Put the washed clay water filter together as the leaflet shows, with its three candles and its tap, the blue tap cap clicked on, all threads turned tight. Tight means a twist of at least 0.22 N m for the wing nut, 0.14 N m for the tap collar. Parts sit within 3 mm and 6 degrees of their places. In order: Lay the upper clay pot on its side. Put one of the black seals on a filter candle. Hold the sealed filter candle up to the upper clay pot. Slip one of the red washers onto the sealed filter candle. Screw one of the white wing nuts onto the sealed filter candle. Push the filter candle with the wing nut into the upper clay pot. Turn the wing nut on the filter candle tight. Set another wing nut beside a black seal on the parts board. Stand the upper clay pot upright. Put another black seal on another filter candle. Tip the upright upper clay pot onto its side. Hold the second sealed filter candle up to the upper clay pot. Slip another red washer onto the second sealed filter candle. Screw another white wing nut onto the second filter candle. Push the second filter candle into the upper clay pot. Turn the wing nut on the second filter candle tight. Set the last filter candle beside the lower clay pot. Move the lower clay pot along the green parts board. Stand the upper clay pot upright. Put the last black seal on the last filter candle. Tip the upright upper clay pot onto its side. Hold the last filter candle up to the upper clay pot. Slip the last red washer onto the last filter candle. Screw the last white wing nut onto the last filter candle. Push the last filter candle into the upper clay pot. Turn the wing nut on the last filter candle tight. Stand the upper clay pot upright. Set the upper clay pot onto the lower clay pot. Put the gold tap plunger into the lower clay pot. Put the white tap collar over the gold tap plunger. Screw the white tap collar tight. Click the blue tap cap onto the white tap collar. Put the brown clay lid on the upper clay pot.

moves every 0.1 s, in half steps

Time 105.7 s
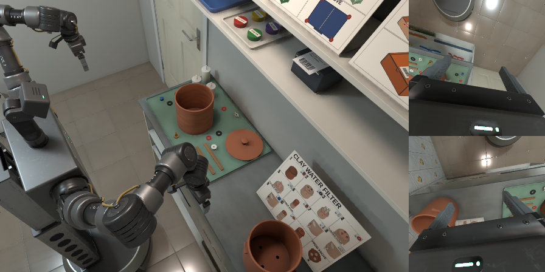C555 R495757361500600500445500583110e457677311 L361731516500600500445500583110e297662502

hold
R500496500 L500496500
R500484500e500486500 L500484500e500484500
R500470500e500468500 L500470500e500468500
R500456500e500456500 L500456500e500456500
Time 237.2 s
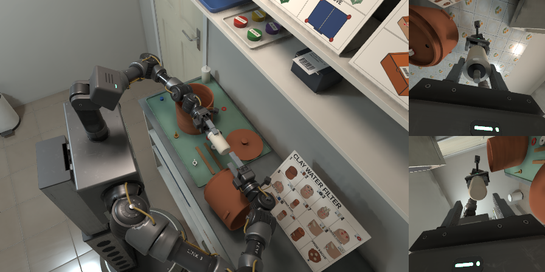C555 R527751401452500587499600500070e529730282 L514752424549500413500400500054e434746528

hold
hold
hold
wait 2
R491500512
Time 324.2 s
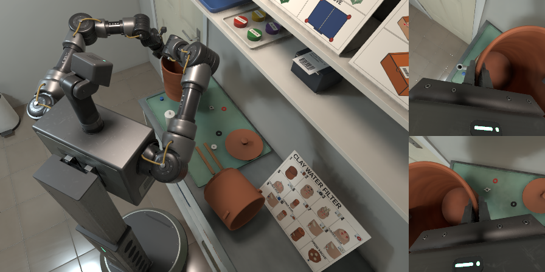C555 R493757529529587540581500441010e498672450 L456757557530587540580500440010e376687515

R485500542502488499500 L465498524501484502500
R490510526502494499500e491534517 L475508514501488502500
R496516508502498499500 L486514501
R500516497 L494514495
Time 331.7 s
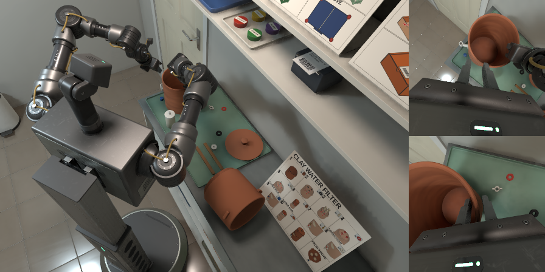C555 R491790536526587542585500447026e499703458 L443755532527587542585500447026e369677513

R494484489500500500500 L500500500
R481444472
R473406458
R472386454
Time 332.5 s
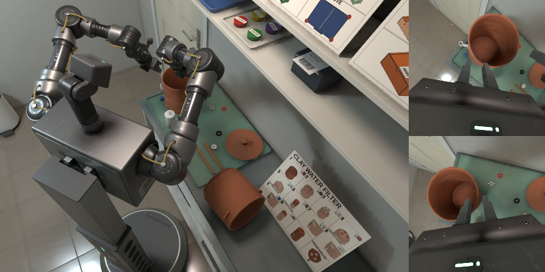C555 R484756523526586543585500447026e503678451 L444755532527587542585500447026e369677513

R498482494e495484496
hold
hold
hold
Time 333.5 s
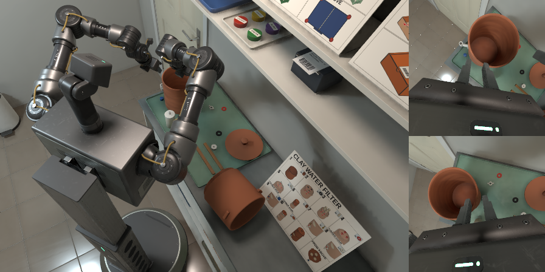C555 R484755522527587542585500447026e503676450 L444755532527587542585500447026e369677513

hold
B500500498
B500500490
B500500478
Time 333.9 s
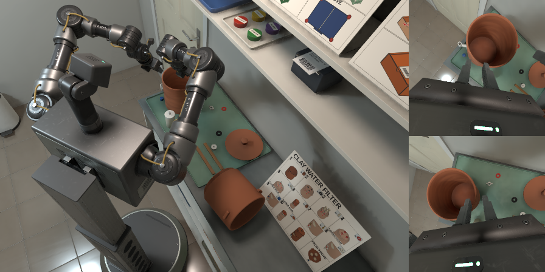C555 R485755522527587542584500446026e504676449 L445755532527587542584500446026e370677514

R503500498 L506500498 B500500465
B500500454
R508500497 B500500444
B500500437
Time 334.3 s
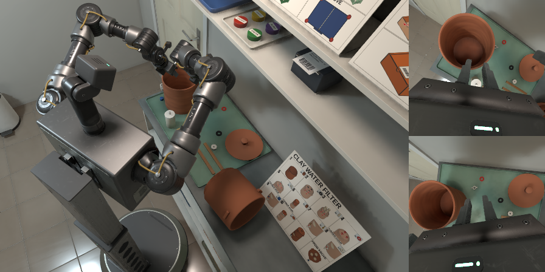C555 R507755508533587537575500434026e512676436 L468755524533587537575500434026e388677517

L500498497 B500500429
B500500425
R500500497 B500500424
B500500422
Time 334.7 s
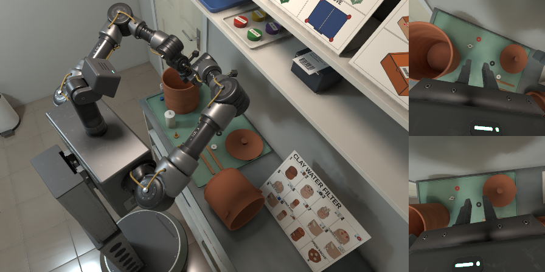C555 R533755482541587529558500419026e522676412 L499755506541587529558500418026e418677518

B500500424
R499498498 B500500427
B500500433
B500500440
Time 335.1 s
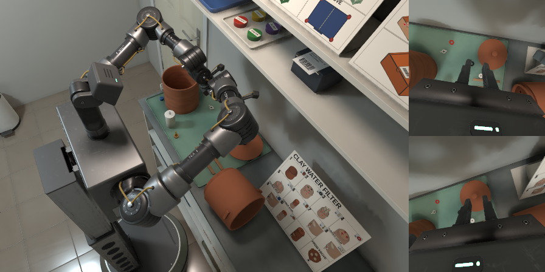C555 R552755453546587520540500408026e526676386 L524755484546587520539500408026e448677513

B500500447
R497500502 B500500459
B500500470
L498500504 B500500482
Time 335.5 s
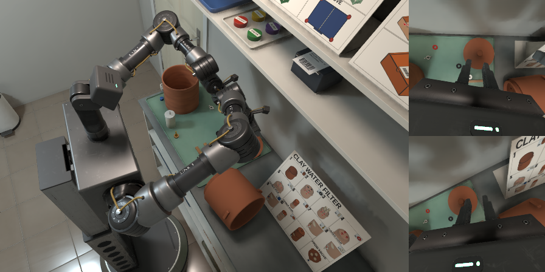C555 R559755436548587514529500404026e526676370 L535755470548587514529500404026e465677506

R498498504 L496500505
R496498505 L496500505
hold
hold
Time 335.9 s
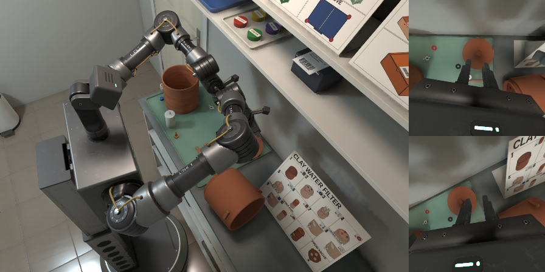C555 R559755436548587514528500404026e525676369 L535755470548587514528500404026e466677506

hold
hold
R504500482508494507503 L495526509495492506517
R505502464517488515500 L486556521487482513500
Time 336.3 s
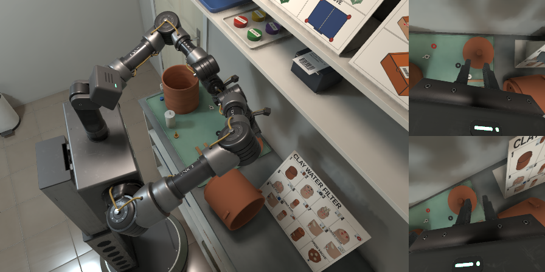C555 R559755435545588518531504405028e527676367 L534758471545588514531498405036e466678506

R511502439527480525500 L479588531480472520500
R513504422532476531500 L478604534477464525500
R514504406532472538500 L475614540478460530500
R510506401533472543500 L470612543479458531500
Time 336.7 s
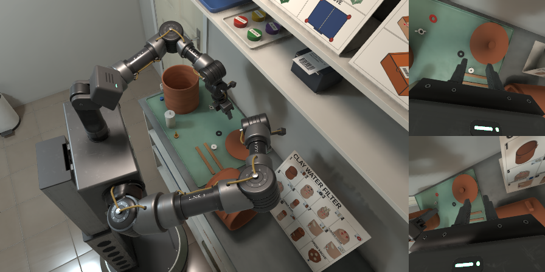C555 R561756419520589541542530414029e538681336 L529779479526596508555492417043e467691510

R506506400533472546500 L467612546482456532500e511568504
R502510398531472547500 L469608544483456531500
R500516394531474547500 L474608538488462527500
R500524392533478546500 L481604527491468522500
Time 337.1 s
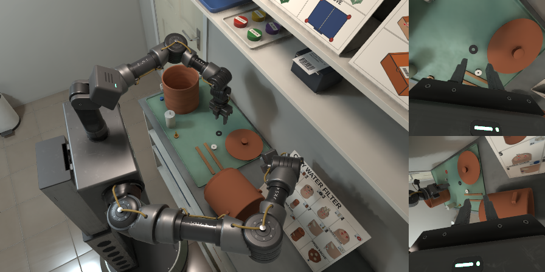C555 R562759399484579559541560431029e539693306 L523801487504600501577498436043e470706511

R497532388535482546500 L490582513495482514500
R494536381539484544500 L495554504
R491540380540486540500 L500528500
R490544382544488537500 L497518500
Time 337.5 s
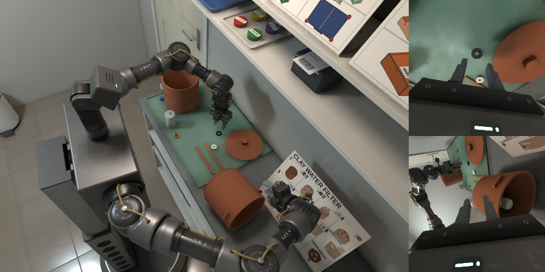C555 R561766375457553573526585454029e535707290 L522812488500600500581500441043e472715508

R489546387546488533500 L500508500
R485548395546490530500
R473546420548490529500
R459542450545488526500
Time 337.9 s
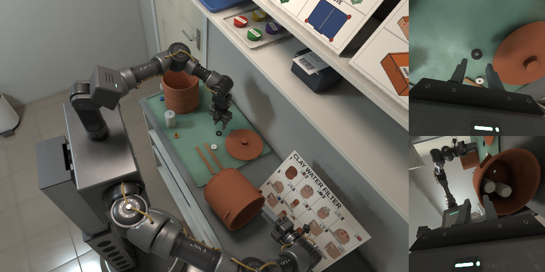C555 R558775356444517581509599486029e533721285 L522813488500600500580500441043e472715508

R460528490529492515500
R467512520 L498500501
R478502527
R485500519
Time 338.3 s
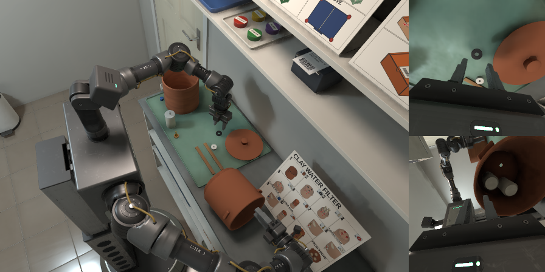C555 R552778359441507581505600494029e531729285 L522813488500600500580500441043e472715508

R493502510
hold
R500500500
hold
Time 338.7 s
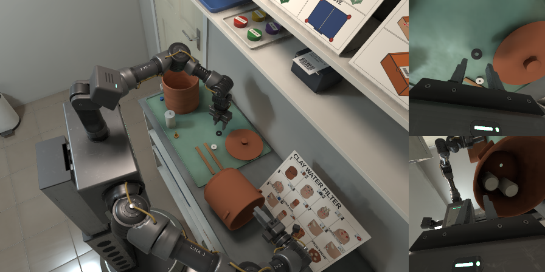C555 R552778359441507581505600494029e531730285 L522813488500600500580500441043e472716508

hold
hold
hold
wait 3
L501500502
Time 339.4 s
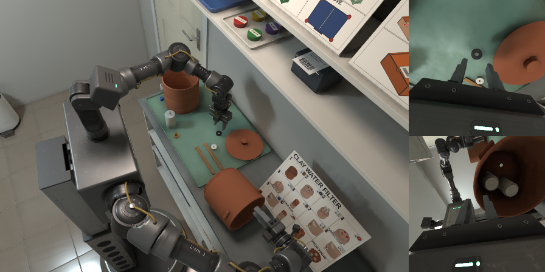C555 R552778359441507581505600494029e531730285 L522813488500600500580500441043e472715508

hold
hold
hold
R492498509 L500528500
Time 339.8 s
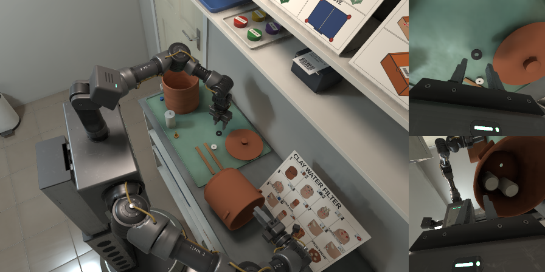C555 R552778359441507581505600494029e531730285 L523813488500600500580500441043e472716508

R483498521501498502500 L500556500
R472498539 L498570501
R465500552 L501562502
R457502559 L500548503
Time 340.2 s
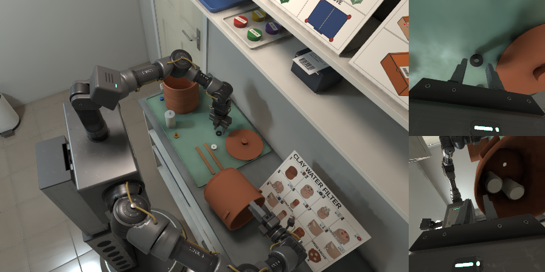C555 R546778366440506580504600495029e530733284 L523824488500600500580500441043e473724505

R455504560 L500534500
R457504556 L497518500
R464504548
R474504535
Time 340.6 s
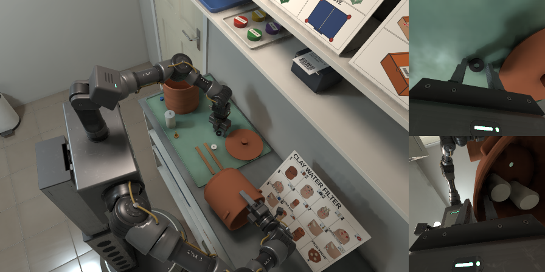C555 R538778377440507580504600495029e528739283 L523829488500600500580500441043e473727504

R484504525
R493502513
L500502500
hold
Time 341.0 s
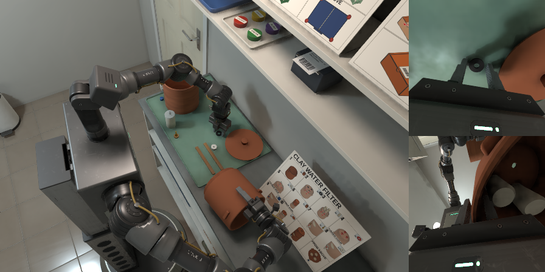C555 R536779381441507580504600495029e527741284 L523829488500600500580500441043e473727504

hold
R500500500500500500471
hold
hold
hold
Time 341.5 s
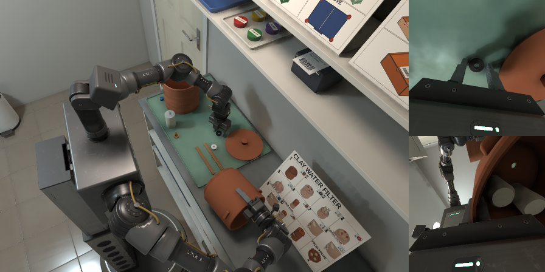C555 R536779381441507580504600495009e527740284 L523829488500600500580500441043e473727504

hold
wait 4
L500502500500500500487
hold
hold
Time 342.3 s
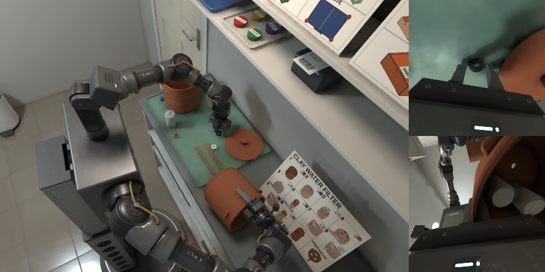C555 R536779381441507580505600495009e527740284 L523829488500600500580500440034e473727504

hold
R498496501498500501500 L498498501
R490492513493500498500 L498470501500498500500
R481488527484500492500 L492438503500492500500e491452522
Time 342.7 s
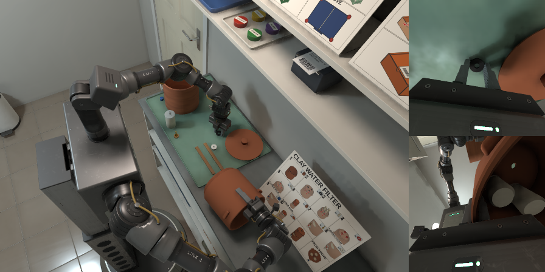C555 R535779381441508580505600493009e527740283 L523827488500600500581500441032e473726505

R466484544475498484500 L465412507500474500500
R457484553470498480500e516460508 L427408513500456500500
R455486557469500479500 L400416521500446500500
R457490559469500479500 L388424525500444500500
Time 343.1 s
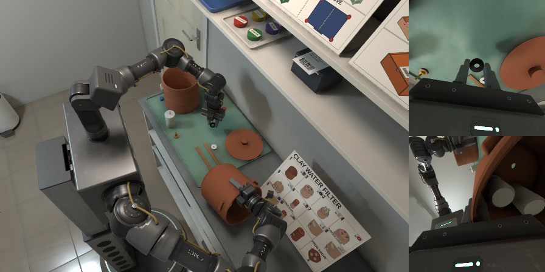C555 R528776391444531577519595475009e530733284 L511810490501600501593500463032e463714517

R458486557470498480500 L387428524498444501500
R467478548471498482500 L387426521500444503500e417424559
R495470524472498484500 L386424519500444503500e419412545
R531464494478498484500 L385418518500446503500e410414541
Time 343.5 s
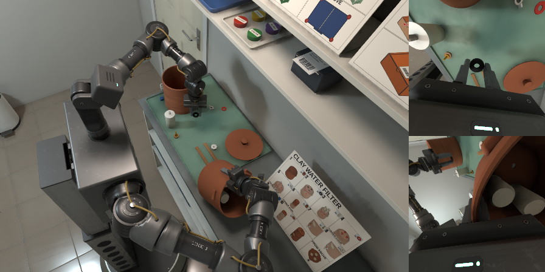C555 R522775400450556566532583454009e535726293 L489795495501600501600499501032e445702530

R560464469486500485500 L382418517498446501500e401430536
R575466453490500487500 L383418519498444501500e393440535
R580472443490502490500 L386442519498440501500e395452525
R583476444490502490500 L398468518500440503500e407472521
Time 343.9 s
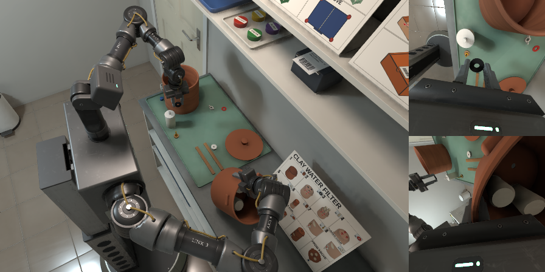C555 R535772392454567559539575446009e537717294 L466780498501600500592499539032e424689536

R583482447491500489500 L433504511500458503500
R578490450489498489500 L469528506
R552508473482492483500 L491534502
R518528497477488480500 L496524501
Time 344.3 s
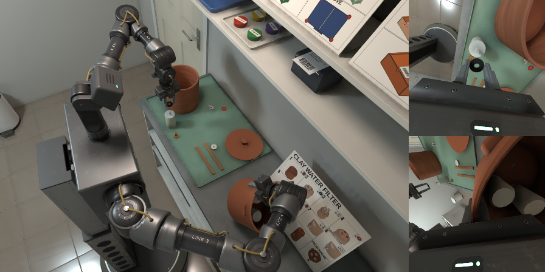C555 R550775382459575551546566440009e538710298 L458783499500600500583500556032e418691538

R480528520476482478500 L496512501
R456516529477480480500
R447514526477478477500
R447516520480478477500
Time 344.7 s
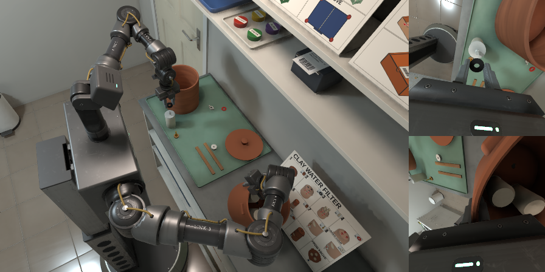C555 R545781386465587535561550438009e541708308 L458785500499600500583500556032e418692538

R449518516480478477500
R449520512480478477500
R446524509480478475500e505484559
R445528507480478475500e504488565
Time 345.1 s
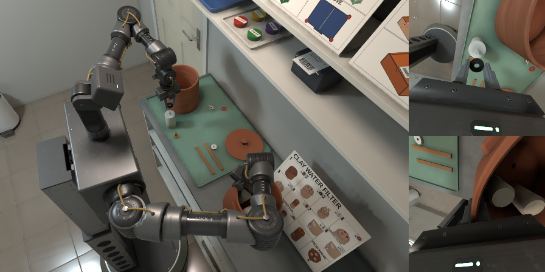C555 R533789389477596516578528444009e543706319 L458785499499600500583500555032e419692538

R446532506481480472500e503484573
R450534503481482472500e499478584
R461530505483488475500e497482581
R474520505488494481500e494494565
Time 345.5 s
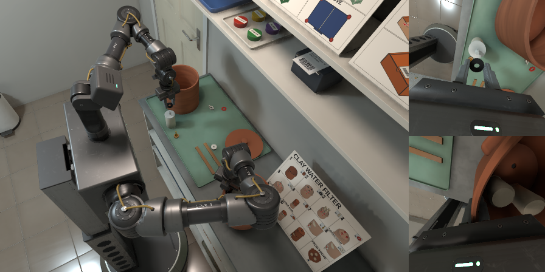C555 R524797390494600503587506451009e542705334 L458785499499600500583500555032e419692538

R485506504493498488500
hold
hold
hold
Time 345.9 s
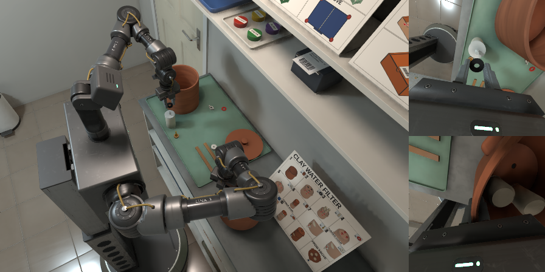C555 R522799391498600500588502452009e542705339 L458785499499600500583500555032e419692538

hold
hold
L496500501
L493498500
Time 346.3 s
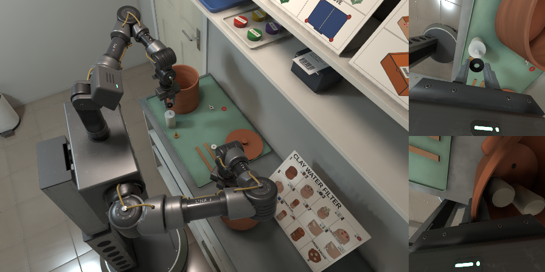C555 R522799391498600500588502452008e542705339 L458785499499600500583500555032e418692538

hold
hold
hold
L492528506
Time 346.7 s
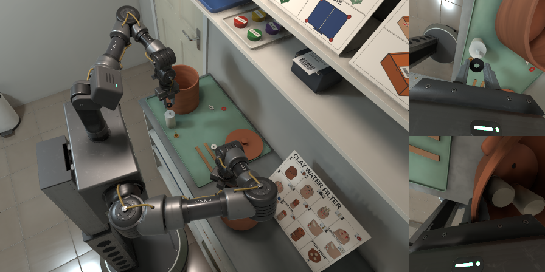C555 R522799391498600500588502452008e542705339 L458784499499600500583500555032e418692539

L487554513
L487556513
L492538506
L496522501
